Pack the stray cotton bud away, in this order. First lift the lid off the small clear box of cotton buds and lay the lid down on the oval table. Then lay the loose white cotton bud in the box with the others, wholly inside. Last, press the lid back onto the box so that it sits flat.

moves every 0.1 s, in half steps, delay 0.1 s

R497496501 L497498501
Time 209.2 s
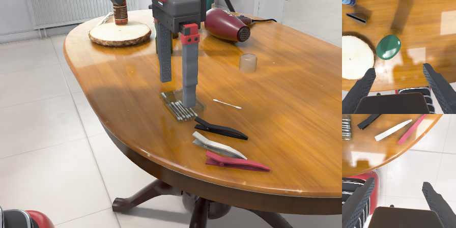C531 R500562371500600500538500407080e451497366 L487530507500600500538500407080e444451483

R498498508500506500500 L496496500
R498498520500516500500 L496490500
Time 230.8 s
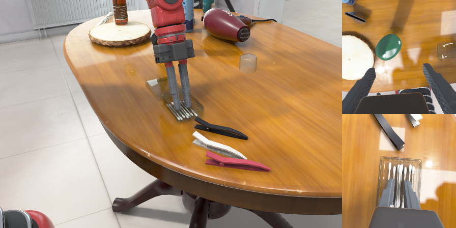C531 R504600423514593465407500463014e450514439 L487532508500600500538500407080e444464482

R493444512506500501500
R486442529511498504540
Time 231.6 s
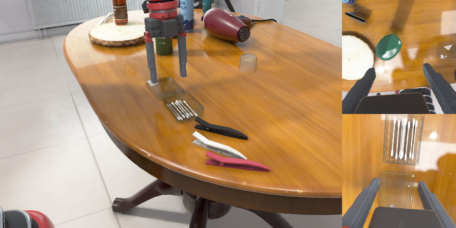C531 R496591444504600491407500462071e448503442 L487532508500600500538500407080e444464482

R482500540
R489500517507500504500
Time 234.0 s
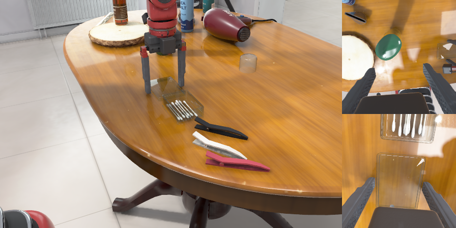C531 R494602451500600500407500463080e450510441 L487532508500600500538500407080e444464482

R497498501500500500482
hold
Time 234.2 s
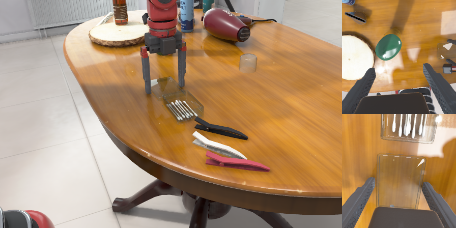C531 R494602451500600500407500463080e450510441 L487532508500600500538500407080e444464482

hold
hold
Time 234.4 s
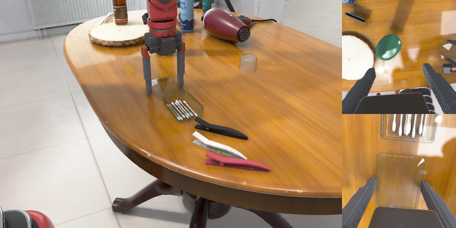C531 R494602451500600500407500463074e450510441 L487532508500600500538500407080e444464482

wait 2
R498484499
R499468497
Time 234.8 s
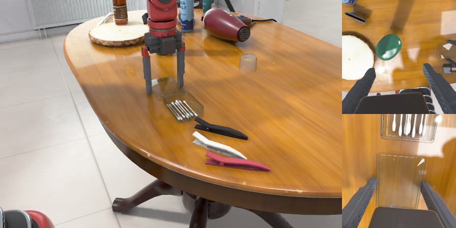C531 R494602451500600500407500463074e450510441 L487532508500600500538500407080e444464482

R500442491
R506428476500500500500
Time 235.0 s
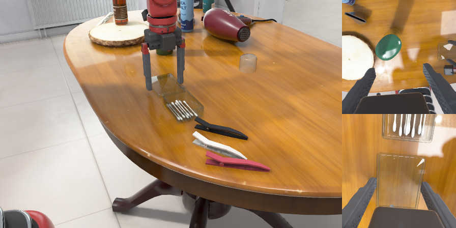C531 R494599451500600500407500463074e450508441 L487532508500600500538500407080e444464482

R518442443
R532470408
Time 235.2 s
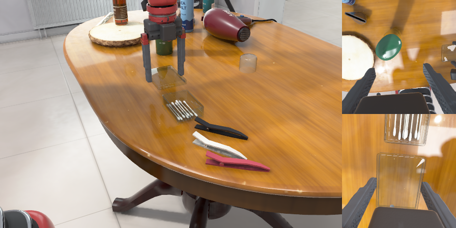C531 R495592449500600501407501463074e449504441 L487532508500600500538500407080e444464482

R540492385e546492437
R539500387e546502434
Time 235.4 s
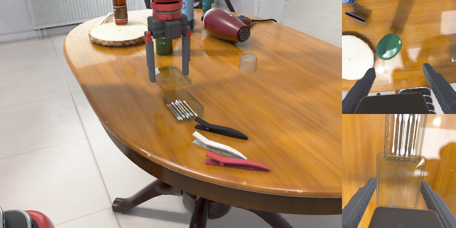C531 R498590440500600500407500462074e451502436 L487532508500600500538500407080e444464482

R530510412e535510444
R518520442
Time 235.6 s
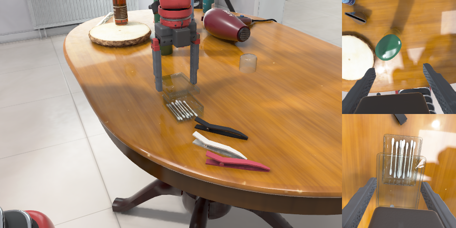C531 R502591429500600501407500463074e455501430 L487532508500600500538500407080e444464482

R507518472
R501508489
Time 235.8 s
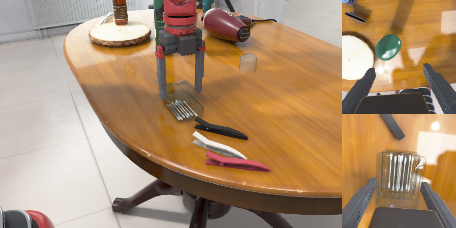C531 R504593424499600500407500463074e458503425 L487532507500600500538500407080e444464482

hold
hold
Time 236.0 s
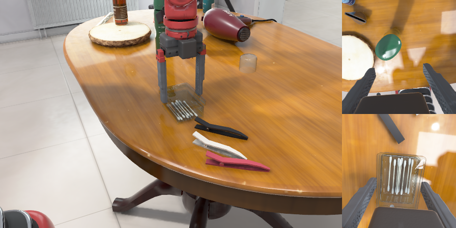C531 R504594424500600500407500462074e458504425 L487532507500600500538500407080e444464482

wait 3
R499496502
hold
hold
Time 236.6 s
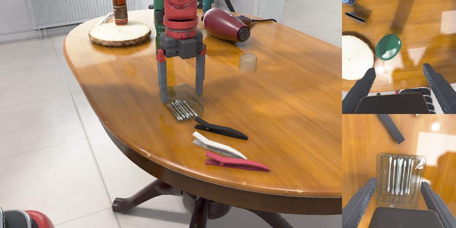C531 R504594424500600500407500463074e458504425 L487532507500600500538500407080e444464482

hold
R498498499
R498500499
R496504498
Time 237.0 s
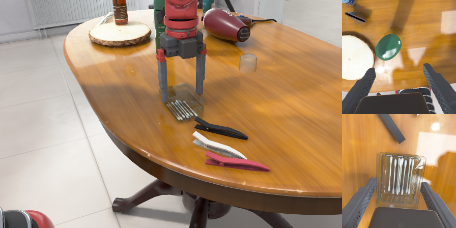C531 R504594424500600500407500463074e458504425 L487532508500600500538500407080e444464482

R496508498
R498510499
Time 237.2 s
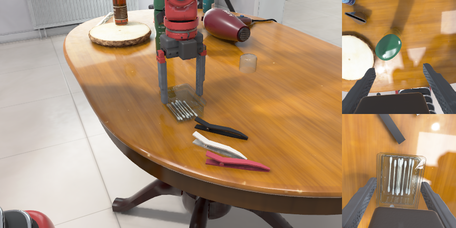C531 R504595424500600500407500463074e458504425 L487532508500600500538500407080e444464482

R500510500
R499510502
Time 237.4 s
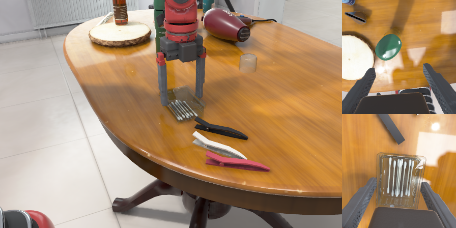C531 R504596424500600500407500463074e459505424 L487532508500600500538500407080e444464482

R497508501
hold
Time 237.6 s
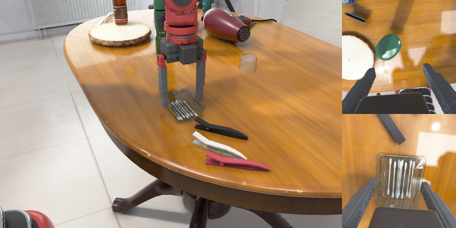C531 R504597424500600500407500463074e459506424 L487532507500600500538500407080e444464482

hold
hold
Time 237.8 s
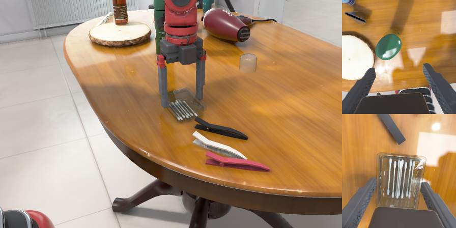C531 R504597424500600500407500463074e459506424 L487532507500600500538500407080e444464482

R497502501500500500510
hold
hold
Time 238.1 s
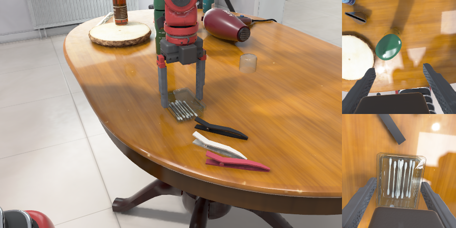C531 R504597424500600500407500463074e459506424 L487532508500600500538500407080e444464482

hold
R498490499
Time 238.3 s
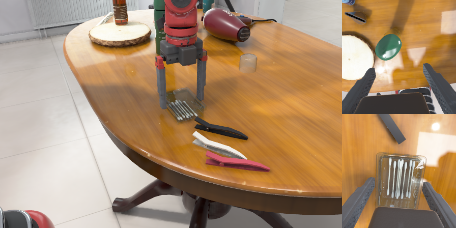C531 R504598424500600500407500463080e459507424 L487532508500600500538500407080e444464482

R498476499
R498466499
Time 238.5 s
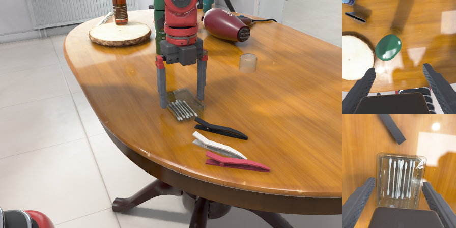C531 R504597424500600500407500463080e459506424 L487532508500600500538500407080e444464482

R497464501
R496466498
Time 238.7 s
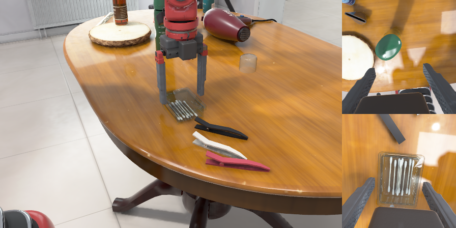C531 R504594424500600500407500463080e458504425 L487532507500600500538500407080e444464482

R497468496
R497468496500502500500e511456509
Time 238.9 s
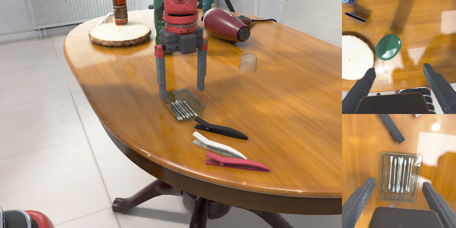C531 R504591424500600500407500463080e458502425 L487532508500600500538500407080e444464482

R496468498
R495464504500500500500e530420503 Le504498505
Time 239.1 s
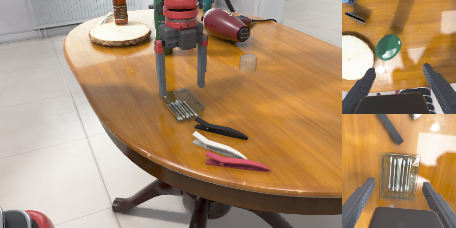C531 R504588423501600500407501464080e458500425 L487532507500600500538500407080e444464482

R497458501e537408491
R498448504e539402478
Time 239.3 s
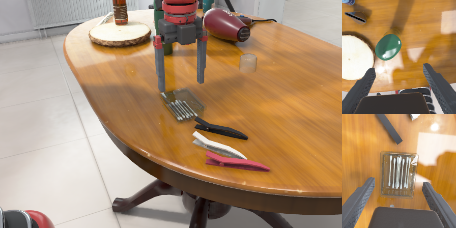C531 R504585423500600500407500464080e459493426 L487532507500600500538500407080e444464482

R499448502502498501500e531422469
R500462500502498501500e522450476
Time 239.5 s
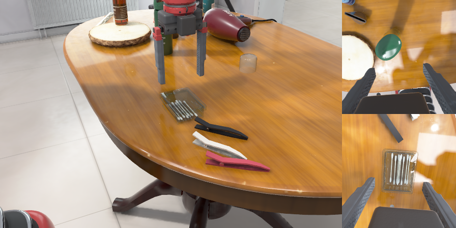C531 R504581424501600500407501463080e462483424 L487532508500600500538500407080e444465482

R499480497
hold
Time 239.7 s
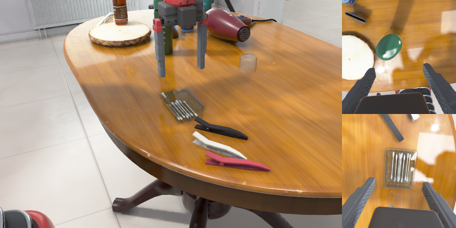C531 R504578424501600500407501462080e464478422 L487532508500600500538500407080e444465482

hold
hold
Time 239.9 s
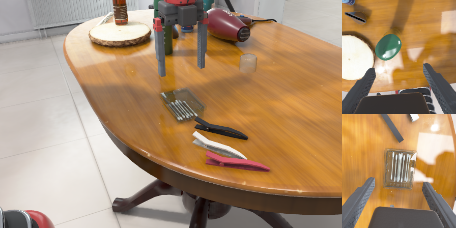C531 R504577424500600500407501462080e464477421 L487532507500600500538500407080e444465482

hold
hold
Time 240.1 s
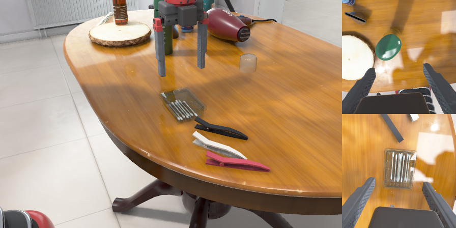C531 R504578424500600500407500462080e465477421 L487532507500600500538500407080e444465482

hold
hold
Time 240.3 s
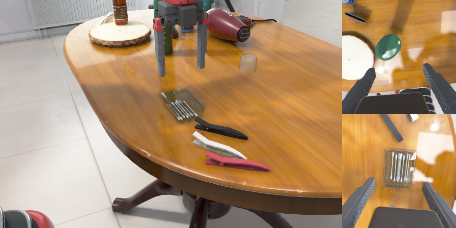C531 R504578424500600500407500463080e465477421 L487532507500600500538500407080e444465482

hold
hold
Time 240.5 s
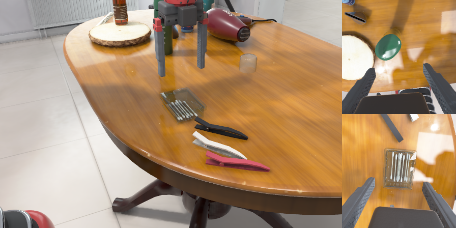C531 R504578424500600500407500463080e465477421 L487532507500600500538500407080e444465482

hold
hold
hold
hold
hold
hold
hold
hold
hold
hold
hold
hold
hold
R496496500
done
